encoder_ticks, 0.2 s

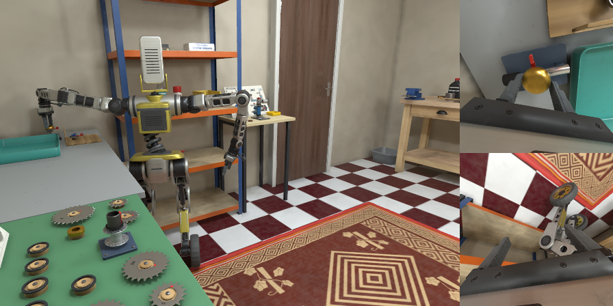R joints 57 110 -138 113 -43 10 -125, 62 -414 602, 14 32 -94, -91 40 0, 110. L joints -20 103 10 43 -74 92 -132, 290 722 910, 0 0 -100, -100 -1 0, 56. Torso joints 290. Base. Camera -1733 -201 1244, 95 -13 -28, -14 -99 -2
2699,3295,483,3335,1555,2167,629,110,1820,3221,2161,2540,1206,3091,542,56,290,0,0,2048

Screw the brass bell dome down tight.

2698,3295,484,3336,1555,2167,630,110,1821,3220,2161,2542,1204,3090,526,70,290,0,0,2048
